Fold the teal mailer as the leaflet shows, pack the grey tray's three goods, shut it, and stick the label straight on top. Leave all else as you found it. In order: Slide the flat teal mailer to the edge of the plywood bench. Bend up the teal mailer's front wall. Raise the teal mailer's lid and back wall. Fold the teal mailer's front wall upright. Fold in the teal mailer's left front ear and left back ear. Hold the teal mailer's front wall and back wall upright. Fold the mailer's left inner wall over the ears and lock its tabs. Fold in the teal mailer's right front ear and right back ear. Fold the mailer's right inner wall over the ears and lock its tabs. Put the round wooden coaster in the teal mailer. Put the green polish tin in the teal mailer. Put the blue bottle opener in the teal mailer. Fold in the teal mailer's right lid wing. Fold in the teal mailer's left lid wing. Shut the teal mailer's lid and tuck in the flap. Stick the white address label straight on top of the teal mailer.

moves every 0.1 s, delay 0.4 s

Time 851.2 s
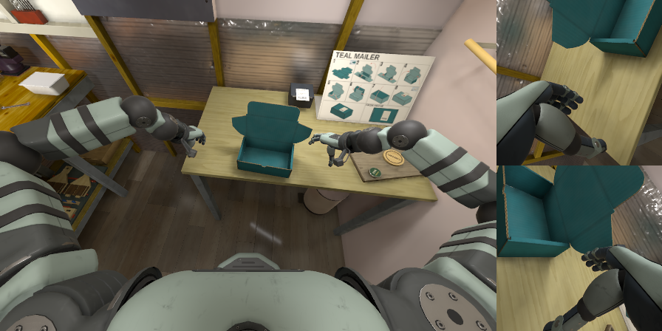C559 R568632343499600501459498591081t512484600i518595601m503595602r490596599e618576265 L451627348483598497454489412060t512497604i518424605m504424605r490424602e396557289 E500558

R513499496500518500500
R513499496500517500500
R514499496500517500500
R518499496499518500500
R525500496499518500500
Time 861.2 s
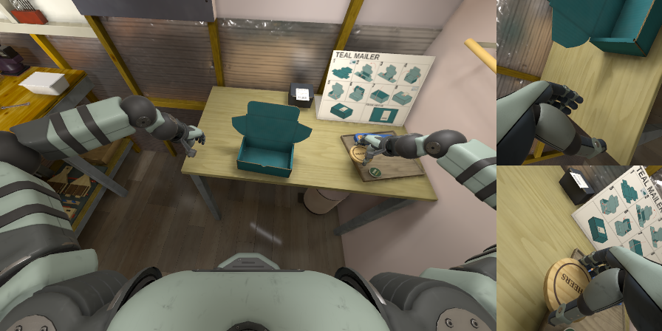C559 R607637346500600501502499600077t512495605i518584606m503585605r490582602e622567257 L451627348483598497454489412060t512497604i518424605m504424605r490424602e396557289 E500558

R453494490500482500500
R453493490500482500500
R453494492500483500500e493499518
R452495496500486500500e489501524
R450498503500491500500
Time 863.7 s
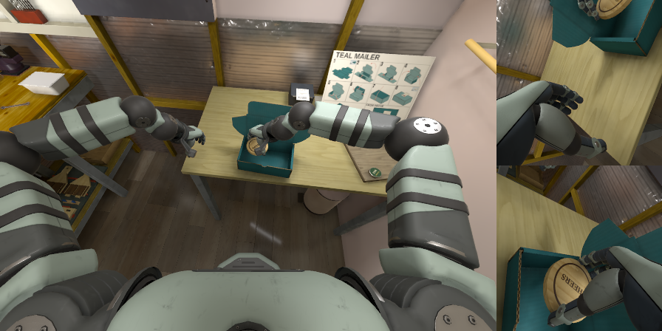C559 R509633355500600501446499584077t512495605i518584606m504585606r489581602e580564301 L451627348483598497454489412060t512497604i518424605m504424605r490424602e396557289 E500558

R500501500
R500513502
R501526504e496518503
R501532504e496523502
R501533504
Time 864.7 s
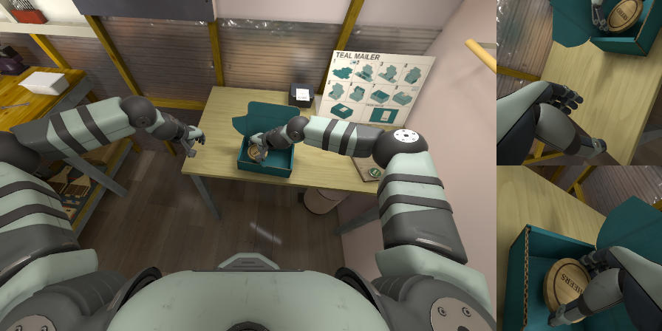C559 R510651358500600501446499584077t512495605i518584606m504585606r489581602e578574302 L451627348483598497454489412060t512497604i518424605m504424605r490424602e396557289 E500558

hold
R501499499
hold
hold
hold
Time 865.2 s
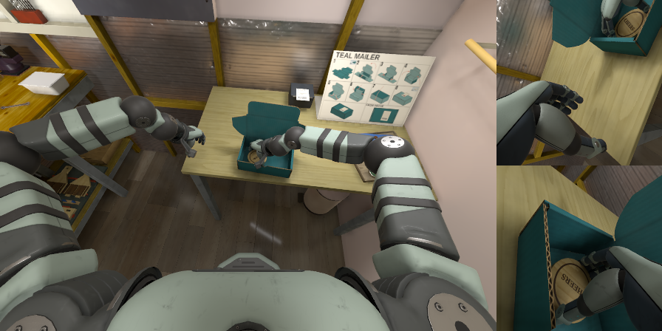C559 R510657358500600501446499584077t513495605i517584606m503584606r489581602e577578302 L451627348483598497454489412060t512497604i518424605m504424605r490424602e396557289 E500558

Rt500510502i500494501m501497500
Rt499500500i500499500m500499500r500500501
Rt500499500i500501500m500501500r500501500
hold
Rt500501500i500501500m500501500r500502500
Rt500499500i500501500m500502500r500503500
Rt500495498i500505498m500506499r500506500
Rr500509499
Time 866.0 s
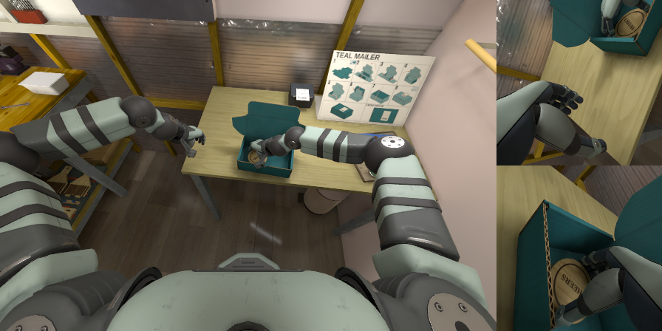C559 R510657358500600501446499584080t512492604i517585605m503585606r489581603e577578302 L451627348483598497454489412060t512497604i518424605m504424605r490424602e396557289 E500558

Rt500496498i500504498
Rr500504499
hold
Rt500499500
hold
Ri501504498
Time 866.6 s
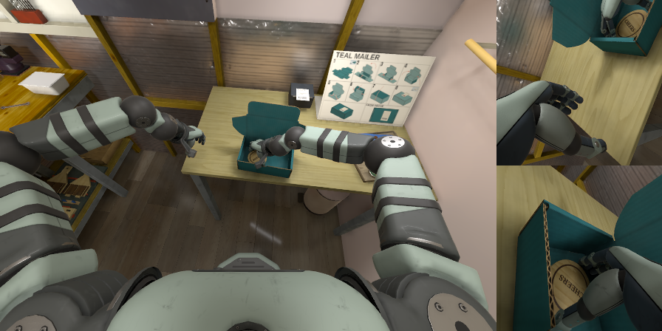C559 R510657358500600501446499584081t513489603i517587605m503591605r489591602e577578302 L451627348483598497454489412060t512497604i518424605m504424605r490424602e396557289 E500558

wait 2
R500494499
R500485498
R501472497e503488500
R501461496e507483499
R507457494
R518460491
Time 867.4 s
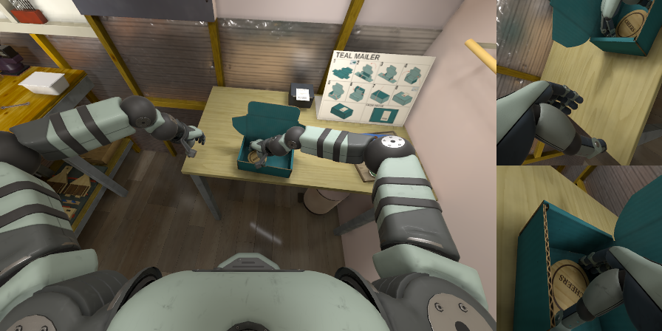C559 R510656358500600501446499584081t513487602i518588605m503591605r489592601e577577302 L451627348483598497454489412060t512497604i518424605m504424605r490424602e396557289 E500558

R531470487
R545484485
R553494483
R554496483e541501469
R553495483e539503465
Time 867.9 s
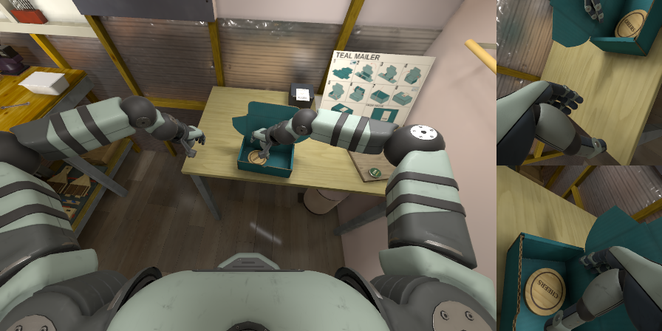C559 R513637356500600501446499584081t513487602i518588605m503591605r489592601e584567300 L451627348483598497454489412060t512497604i518424605m504424605r490424602e396557289 E500558

R553495483
R552496484500501500500
R549498487500503500500
R545501490500507500500
R538503494499513500500
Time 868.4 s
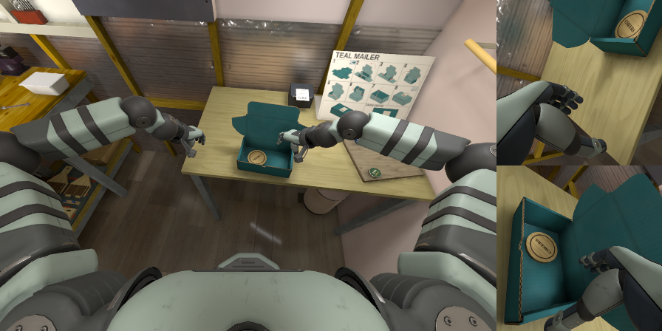C559 R543632346499600501446499584081t513487602i518588605m503591605r489592601e609564279 L451627348483598497454489412060t512497604i518424605m504424605r490424602e396557289 E500558

R533504497499518500500
R532505498500519500500
R532506498500519500500
R533506498500519500500
R533506498500519500500
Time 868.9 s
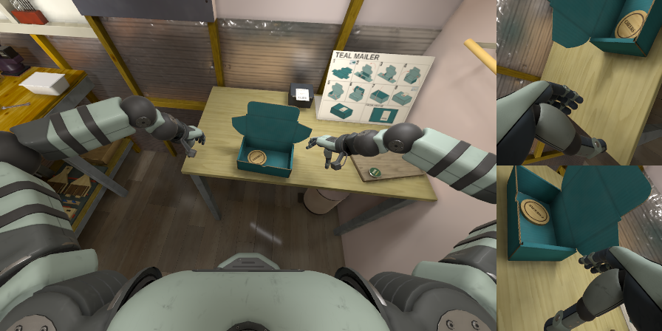C559 R565632341499600501456499590081t513487602i518588604m503591605r489592601e618565266 L451627348483598497454489412060t512497604i518424605m504424605r490424602e396557290 E500558

R532506498500519500500
R532506498500518499500
R533506498500518499500
R533506498500519500500
R532506498500519500500
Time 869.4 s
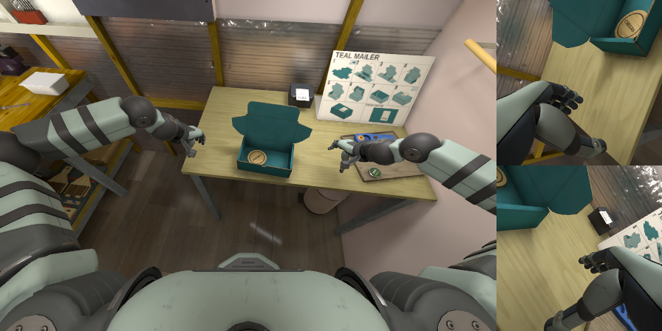C559 R584636340499600501491499600081t513487602i518588604m503591605r489592601e621566258 L451627348483598497454489412060t512497604i518424605m504424605r490424602e396557289 E500558

R532506498499518500500
R532506498499518500500e500505501
R532506498500519500500
R532506498500519500500
R532505498500518500500
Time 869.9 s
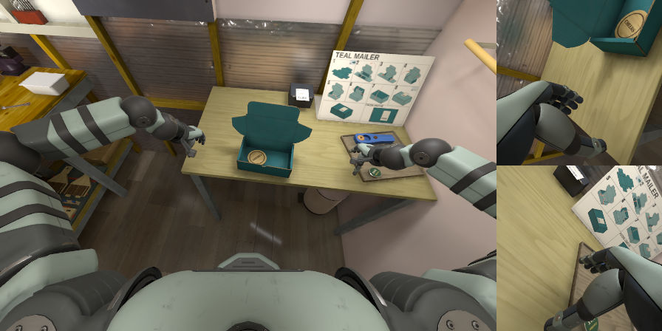C559 R602639339499600501526499596081t513487602i518589604m503591605r489592601e622567254 L451627348483598497454489412060t512497604i518424605m504424605r490424602e396557289 E500558

R532506498500518500500i500502499
R529505498500517500500
R524504499500514500500
R516502499500510500500
R506500498
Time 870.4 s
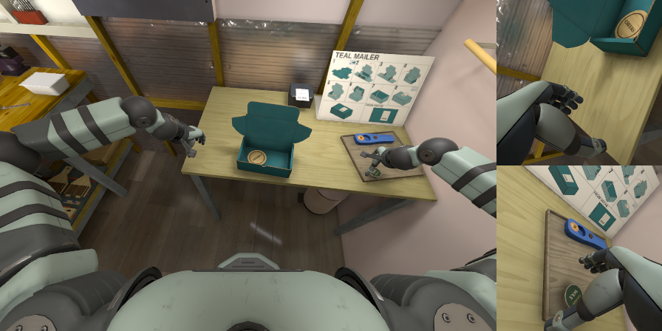C559 R620643338499600501558500581081t513487602i518589604m503591605r489592601e622569255 L451627348483598497454489412060t512497604i518424605m504424605r490424602e396557289 E500558

hold
hold
hold
hold
R499499500
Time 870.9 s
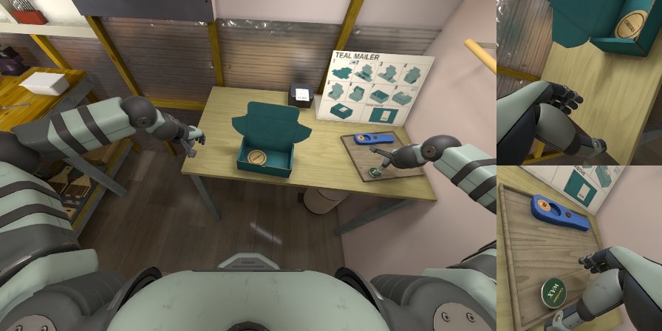C559 R632645337499600501575500566081t513487602i518588605m503591605r489592601e621569258 L451627348483598497454489412060t512497604i518424605m504424605r490424602e396557289 E500558

R498498500
hold
hold
hold
R499505500500505500500t500503502i500496501m501496501r500496501
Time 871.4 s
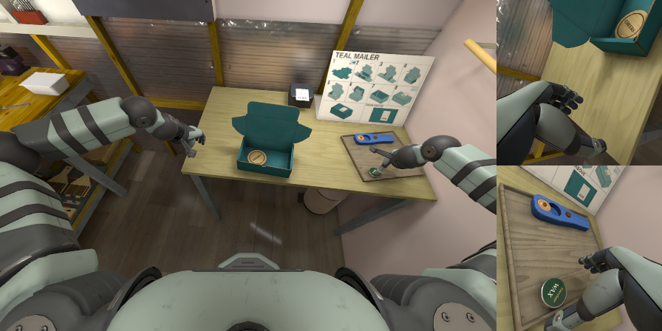C559 R631645337499600501575500567081t513487602i518588605m503591605r489592601e621569258 L451627348483598497454489412060t512497604i518424605m504424605r490424602e396557289 E500558

R499511500500510500500t500507502i500493500m501492500r500492501
R500513500500511500500t500510502i500491500m500489500r500490501
R500513501500510500500t500511501i500493499m500489500r500489500
R499512500500507500500t500510500i500498499m500495500r500496500
R499512499t500505499m500499500r500496500
R500512499t500504500i500494500m500496500r500497500
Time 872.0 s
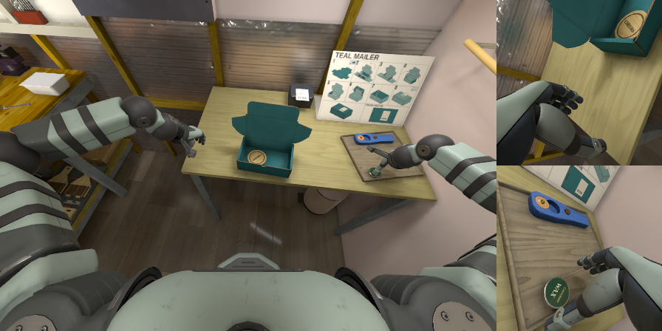C559 R631648338499600501579500561081t513490603i518583606m504587605r489588602e620570261 L451627348483598497454489412060t512497604i518424605m504424605r490424602e396557290 E500558

R499512499t500499500i500499500m500498500r500499500
R499507499t500501500m500498500r500499500
Rt500500499r500499500
hold
hold
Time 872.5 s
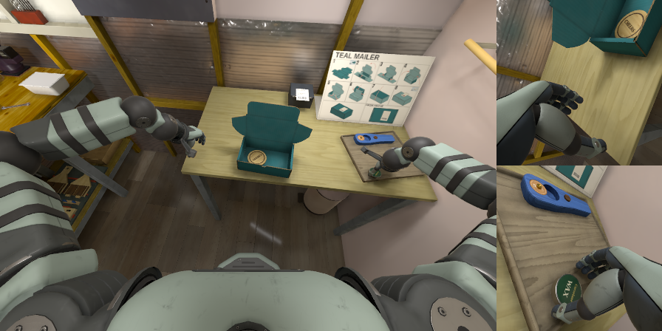C559 R632655338499600501585500552061t513503605i518576605m503578605r489578602e618572266 L451627348483598497454489412060t512497604i518424605m504424605r490424602e396557289 E500558

Rt500502500i500497500m500498500r500499500
Rt500506500i500493500m500495500r500495500
Rt500509500i500490500m500491500r500492500
Rt500511500i500489500m500490500r500490500
Rt500505500i500495500m500495500
Rt500499500m500501500r500495500
Rt500507500i500497500m500498500r500495500
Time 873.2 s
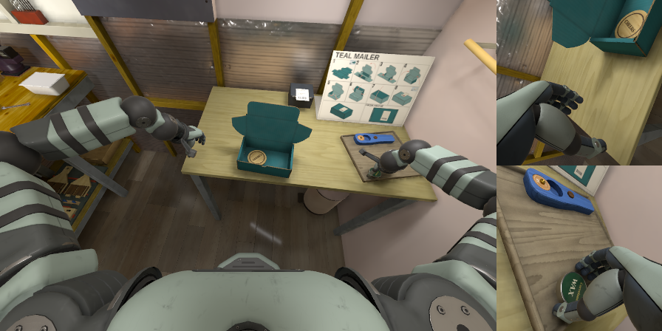C559 R631657338499600501585500553055t513505604i518573605m503574605r489575602e617573267 L451627348483598497454489412060t512497604i518424605m504424605r490424602e396557289 E500558

Rt501515498i500493499m500496499
Rt501521497i500490499m500494499
Rt501519496
Rt501520496i499488498m500491499r500496499
Ri499487498
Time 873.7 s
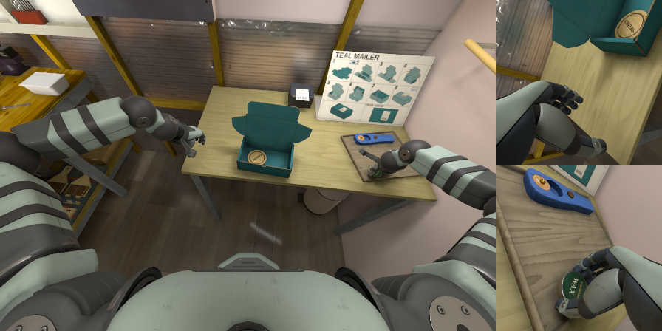C559 R631657338499600501585500553042t513512604i518565605m503567605r489563602e617573266 L451627348483598497454489412060t512497604i518424605m504424605r490424602e396557289 E500558

hold
Rm501492498
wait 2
R499482498
R498466498500499499500
R490464499500495499500
R480471498500490500500
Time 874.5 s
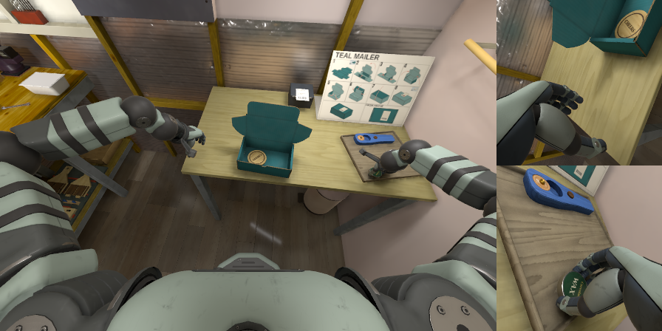C559 R631657338499600501585500553039t513513605i518564605m503566605r489560602e617573267 L451627348483598497454489412060t512497604i518424605m504424605r490424602e396557289 E500558

R472481499500485500500
R468489499500482500500
R467493499500481500500
R467494500501482500500e502502495
R466494499500482500500e500504497
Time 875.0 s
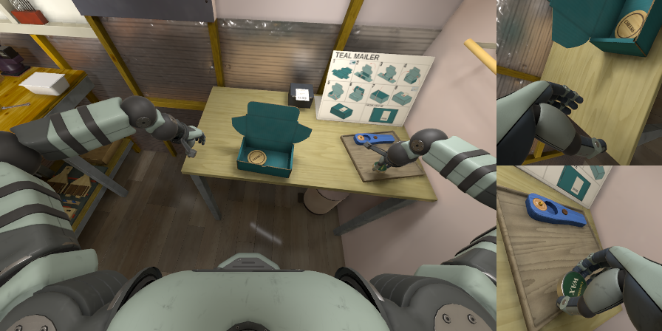C559 R626643338500600501579500561039t513513605i518564606m504566605r489560602e620567261 L451627348483598497454489412060t512497604i518424605m504424605r490424602e396557289 E500558

R466494498500481500500e500500498
R466493499500481500500t499520495r501498500e501499501
R466493499501482500500
R466494499500482500500
R467494499500481500500
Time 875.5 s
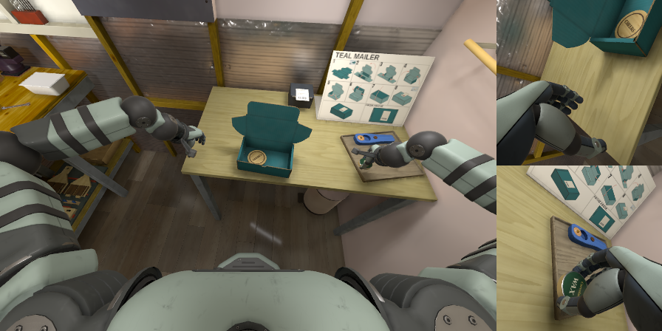C559 R610640339500600501556500583039t513513605i518564606m504566605r489560602e621568259 L451627348483598497454489412060t512497604i518424605m504424605r490424602e396557289 E500558

R467494499500481500500
R467494499500482500500
R466493499501482500500
R466493499501481500500
R467494499500481500500
